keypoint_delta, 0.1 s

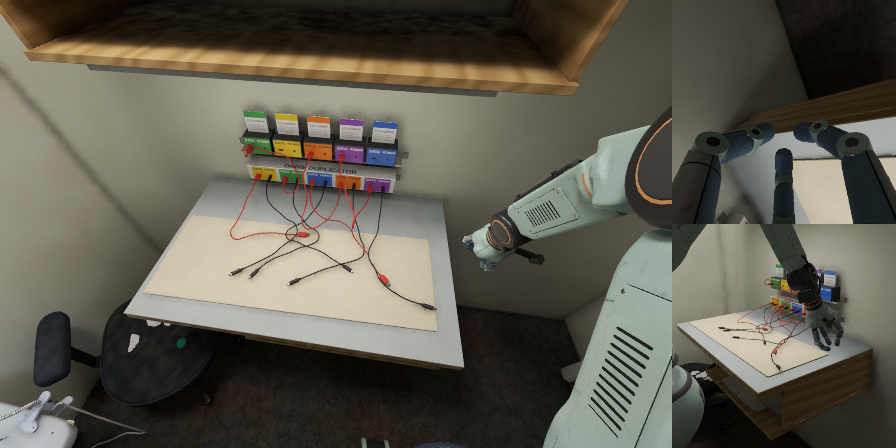R 392 623 425, 20 91 37, -84 35 -41, 22, tips 0 -19 147, 17 10 147, -16 9 147. Base. Head 8 50. Camera 1555, 0 77 64, 100 0 0

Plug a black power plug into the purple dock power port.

R467499500515506471503506476t500500500i500500500m500500500 B500500500
